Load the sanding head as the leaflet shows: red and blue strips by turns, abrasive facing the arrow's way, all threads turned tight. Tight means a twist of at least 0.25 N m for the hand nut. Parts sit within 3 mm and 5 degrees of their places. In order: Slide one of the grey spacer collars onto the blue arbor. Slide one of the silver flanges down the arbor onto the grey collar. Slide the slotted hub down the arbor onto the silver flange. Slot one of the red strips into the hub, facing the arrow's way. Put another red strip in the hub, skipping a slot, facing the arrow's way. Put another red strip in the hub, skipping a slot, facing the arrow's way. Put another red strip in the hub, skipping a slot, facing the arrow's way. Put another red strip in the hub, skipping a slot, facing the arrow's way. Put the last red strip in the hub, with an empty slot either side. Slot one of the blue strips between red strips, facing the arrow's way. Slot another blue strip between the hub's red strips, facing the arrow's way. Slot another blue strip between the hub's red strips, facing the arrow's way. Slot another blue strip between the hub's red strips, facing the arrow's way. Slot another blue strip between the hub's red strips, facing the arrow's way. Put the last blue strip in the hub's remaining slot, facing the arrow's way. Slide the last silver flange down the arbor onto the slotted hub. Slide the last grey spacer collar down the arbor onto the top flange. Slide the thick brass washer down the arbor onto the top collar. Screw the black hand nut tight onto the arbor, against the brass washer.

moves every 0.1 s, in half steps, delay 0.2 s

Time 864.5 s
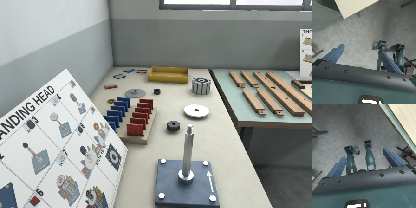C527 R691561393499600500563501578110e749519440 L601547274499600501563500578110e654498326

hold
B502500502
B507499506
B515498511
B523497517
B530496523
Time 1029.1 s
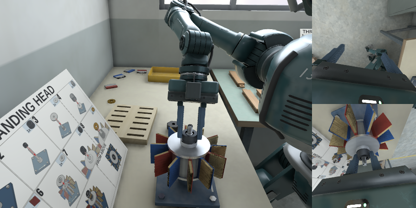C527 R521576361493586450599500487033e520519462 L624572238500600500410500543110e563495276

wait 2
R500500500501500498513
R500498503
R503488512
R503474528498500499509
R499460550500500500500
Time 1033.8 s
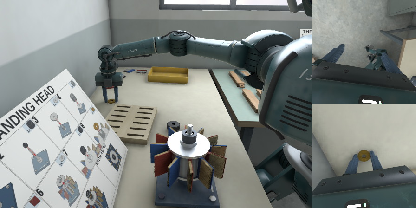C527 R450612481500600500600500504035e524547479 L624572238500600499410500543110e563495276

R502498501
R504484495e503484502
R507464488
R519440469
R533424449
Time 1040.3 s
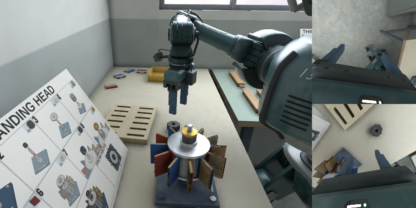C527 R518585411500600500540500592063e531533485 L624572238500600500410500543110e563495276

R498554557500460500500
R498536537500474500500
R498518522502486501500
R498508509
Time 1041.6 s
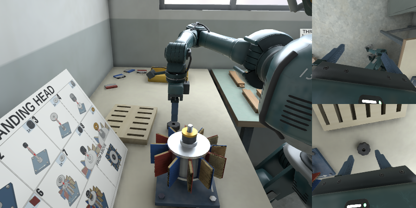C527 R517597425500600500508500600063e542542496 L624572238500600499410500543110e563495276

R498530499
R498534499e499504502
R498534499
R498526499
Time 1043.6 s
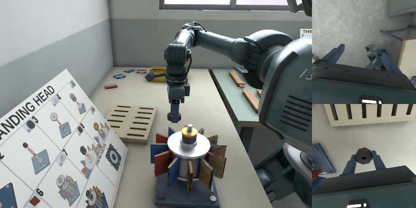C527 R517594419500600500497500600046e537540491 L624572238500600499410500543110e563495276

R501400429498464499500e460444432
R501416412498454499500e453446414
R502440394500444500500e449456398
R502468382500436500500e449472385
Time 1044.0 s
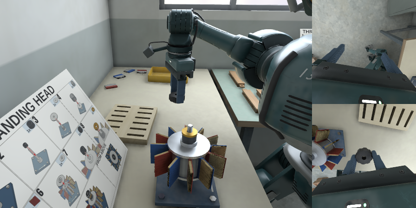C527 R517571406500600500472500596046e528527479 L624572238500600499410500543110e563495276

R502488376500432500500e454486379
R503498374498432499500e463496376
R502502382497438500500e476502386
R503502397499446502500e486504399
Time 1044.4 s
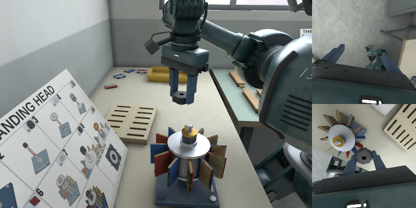C527 R518561377500600501426500568046e515519447 L624572238500600499410500543110e563495276

R501502422499456502500e494504421
R498502448497470500500
R498502470497484500500
R499500489
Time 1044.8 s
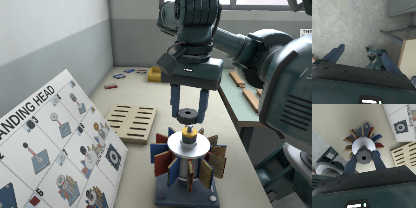C527 R519562358500600501408500538046e514520431 L624572238500600499410500543110e563495276

hold
R500500500500500500500
hold
hold
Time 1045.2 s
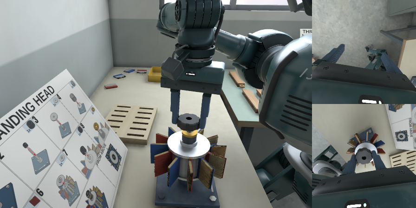C527 R519562354500600500405500531046e514520428 L624572238500600499410500543110e563495276

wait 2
R503502510
R505502522
R508504532
R510506536
R509508527
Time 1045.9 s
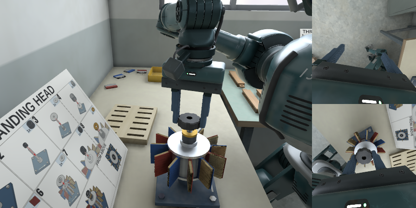C527 R520562357500600500405500531046e513521432 L624572238500600500410500543110e563495276

R504510514
R502508504
hold
hold
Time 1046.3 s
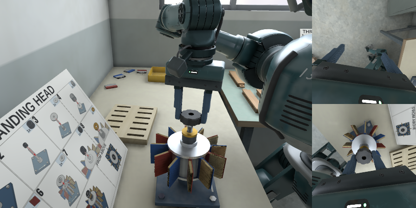C527 R521564362500600500405500531046e513522435 L624572238500600500410500543110e563495276

R500500500
R500504500
R500508500
R500508500
R500508500
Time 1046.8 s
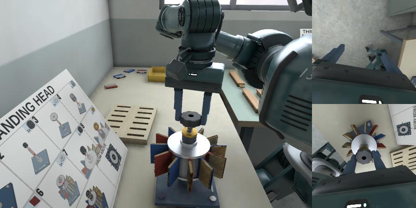C527 R521565362500600500405500531046e513522435 L624572238500600500410500543110e563495276

R500508500
R500510500
R500510500
R500500500
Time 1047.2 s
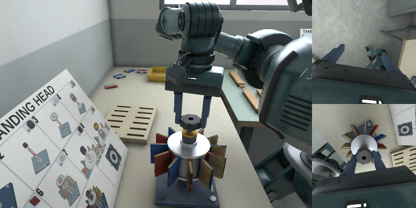C527 R521567362500600500405500531046e512523436 L624572238500600499410500543110e563495276

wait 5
R500500500500504500500
R500500500500522500500
R500500500500544500500
R500500500500570500500
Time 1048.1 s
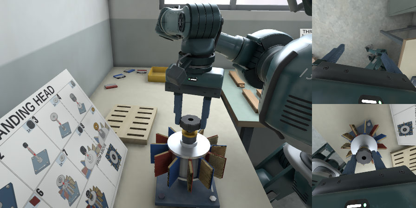C527 R521567362500600500405500532046e512523436 L624572238500600499410500543110e563495276

R500500500500592500500
R500500500500606500500e512470504
R500500500502612501500
R499500502502612501500
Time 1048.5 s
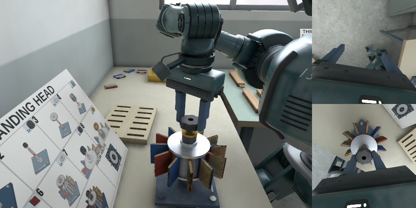C527 R521567362500600500433500574046e513521436 L624572238500600499410500543110e563495276

R499500502500612503500e516468502
R499500502500614503500
R497500500502614501500
R497500500503614502500e521464496
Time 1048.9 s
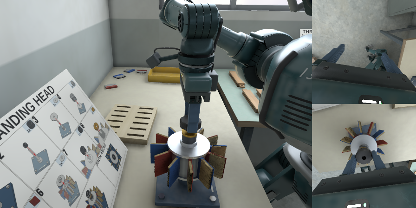C527 R521567362500600499511500599046e516514437 L624572238500600500410500543110e563495276

R497500500503614502500
R499500502502614501500e524462496
R498500503502614501500
R496500502502614501500
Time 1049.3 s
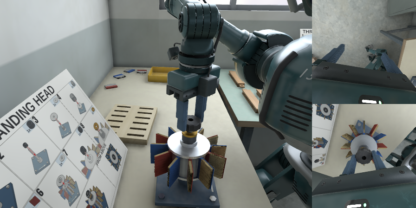C527 R521567362500600500583500556046e520507437 L624572238500600499410500543110e563495276

R496500502502614501500e530462491
R496500502502614501500
R496500502502614501500
R496498502502614501500e537460483
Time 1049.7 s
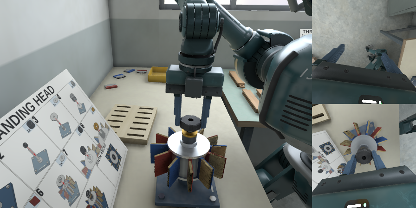C527 R521567362500600499596499473046e526499436 L624572238500600499410500543110e563495276

R496498502503614502500
R496498502503614502500
R495498503502614501500
R495498503502614501500e547464473
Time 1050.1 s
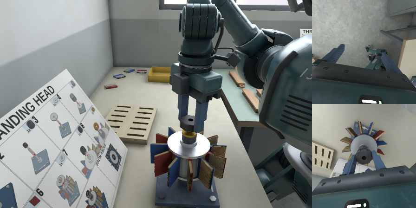C527 R522568362500600499542499409046e534491433 L624572238500600499410500543110e563495276

R495498503503612502500
R495498503503608502500e525484484
R495498503502600501500e507498495
R495498503502582501500e505498497
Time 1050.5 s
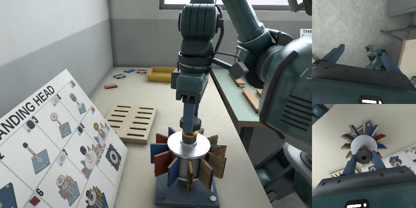C527 R522568362500600499458499409046e543484428 L624572238500600499410500543110e563495276

R495498503502560501500e498500499
R495498503502532501500
hold
hold
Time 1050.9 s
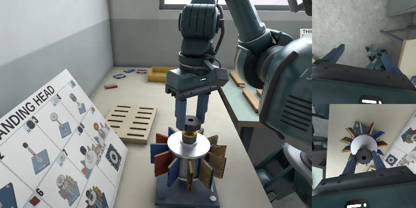C527 R522568362500600499413500451046e544483427 L624572238500600500410500543110e563495276

hold
R499500502500500500500
hold
hold
hold
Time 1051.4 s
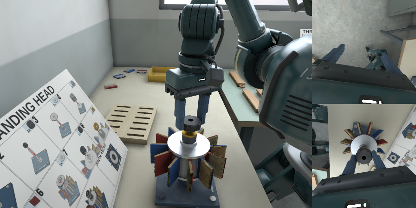C527 R522568362500600499411500455046e544483427 L624572238500600500410500543110e563495276

R500500500
hold
hold
R500500500500500500500
R500500500500500500512
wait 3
R500500500500494500500
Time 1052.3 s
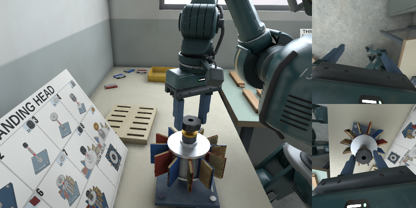C527 R522568362500600499410500456057e544483427 L624572238500600500410500543110e563495276

R498500503503474500500
R496498502503452500500
R497498500500426500500
R499500502500406500500
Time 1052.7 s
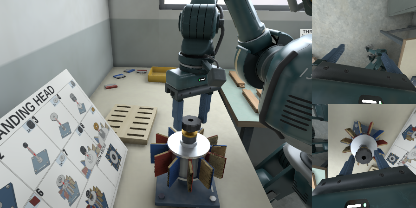C527 R522568362500600500415500448058e543484428 L624572238500600500410500543110e563495276

R500502500500394500500
R501502498501388498500
R501500498501386498500
R500500500498388499500e468532515
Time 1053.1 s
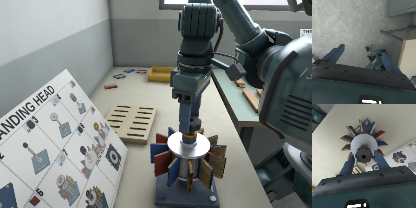C527 R521568362500600500476500403058e532492433 L624572238500600500410500543110e563495276

R500500500498388499500
R500500500500386500500
R500500500500386500500
R501500498501388498500e476534504
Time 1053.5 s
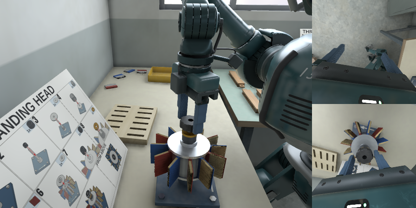C527 R521567362500600500558500419058e525500436 L624572238500600500410500543110e563495276

R501502498501388498500
R501502498500386497500
R500500500498386499500e481532505
R499500502500388500500
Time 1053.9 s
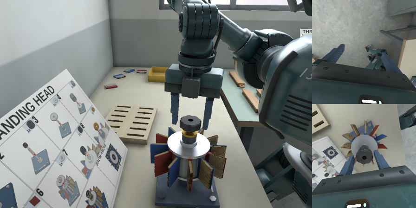C527 R521567362500600500600500492058e520508437 L624572238500600500410500543110e563495276

R502500501500388500500
R501500498500386497500
R500500500501386498500e487526497
R500500500500386500500
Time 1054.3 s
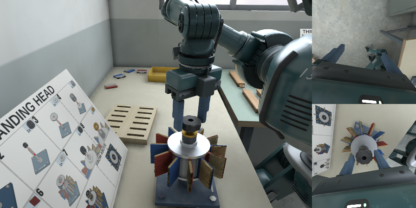C527 R521567362500600500578500562058e517513437 L624572238500600500410500543110e563495276

R501500498500386500500
R500502500500386500500
R500502500501388498500e491524495
R500500500501388498500
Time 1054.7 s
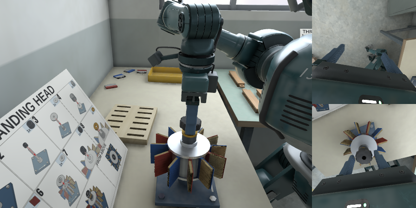C527 R521567362500600500503500600058e514520436 L624572238500600499410500543110e563495276

R501500498498392499500
R500500500498400499500
R500500500500422500500
R501500498500446500476e498504496
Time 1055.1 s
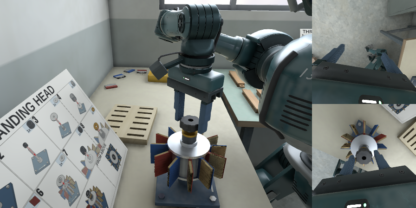C527 R521567362500600500427500568058e512526435 L624572238500600500410500543110e563495276

R500500500500472500500
hold
hold
hold
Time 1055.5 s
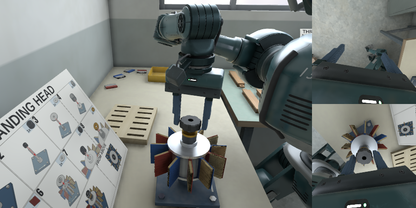C527 R521567362500600500405500531045e511528435 L624572238500600500410500543110e563495276

hold
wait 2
R500500500500522500500
R500500500500546500500
R500500500502572501500
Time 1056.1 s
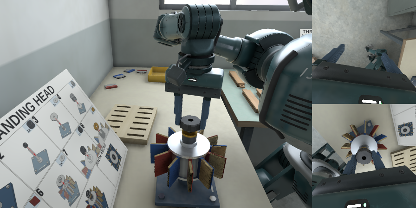C527 R521567362500600500406500533045e511528435 L624572238500600500410500543110e563495276

R500500500502592501500
R500500500502606501500e509474505
R500500500502612501500
R500500500502612501500
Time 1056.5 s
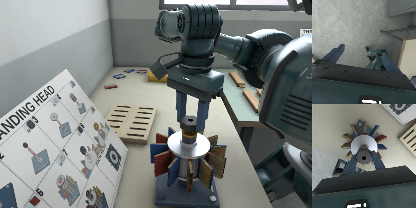C527 R521567362500600500441500580045e512525435 L624572238500600499410500543110e563495276

R500500500502614501500e513466503
R500500500502614501500
R500500500502614501500
R500500500502614501500
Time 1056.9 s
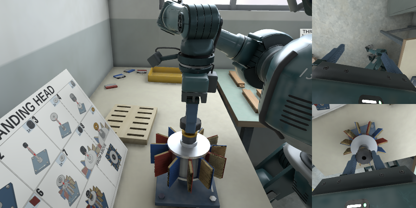C527 R521567362500600499522501597045e514519437 L624572238500600499410500543110e563495276

R500500500502614501500e517466498
R500500500502614501500
R500500500502614501500
R497500500502614501500e521464496
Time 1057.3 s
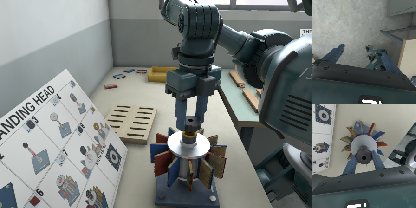C527 R521568362500600499589500546045e517513437 L624572238500600499410500543110e563495276

R497500500502612501500
R497500500502614501500
R497500500502614501500e527462491
R497500500502614501500
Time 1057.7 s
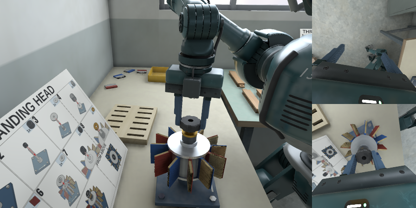C527 R521568362500600499593500462045e521505437 L624572238500600499410500543110e563495276

R496500502502614501500
R496500502502614501500e531462487
R496500502502614501500
R496500502502614501500
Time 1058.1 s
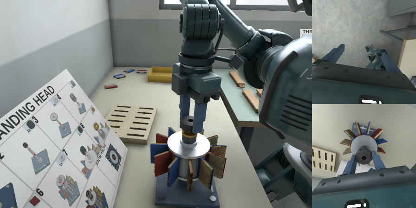C527 R522568362500600499531499405045e527498435 L624572238500600499410500543110e563495276

R495500503502614501500e542462480
R495500503502608501500
R495500503502600501500
R495498503502582501500
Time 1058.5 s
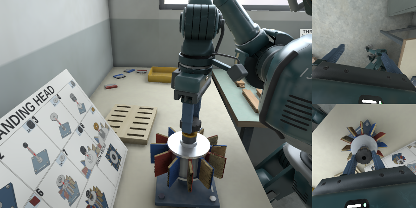C527 R522568362500600499441500420045e537488431 L624572238500600500410500543110e563495276

R495498503502558501500
R495498503502530501500
R495498503502510501500
hold
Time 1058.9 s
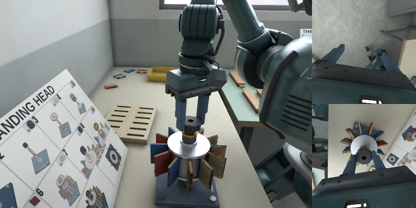C527 R522568362500600499412500453045e542484428 L624572238500600500410500543110e563495276

hold
R499500502500500500500
hold
hold
hold
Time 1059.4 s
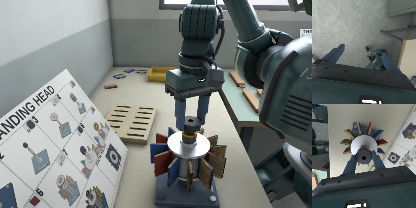C527 R522568362500600499410500456045e543484428 L624572238500600500410500543110e563495276

R500500500500500500500
hold
hold
hold
R500500500500500500513
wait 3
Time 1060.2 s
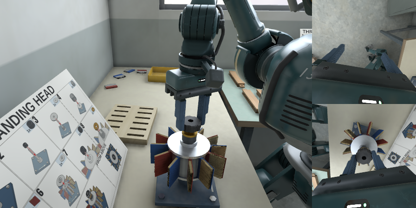C527 R522568362500600499410500456049e543484428 L624572238500600500410500543110e563495276

R500500500500492500500
R498500503502472501500
R495500503503452500500
R496500502501426498500
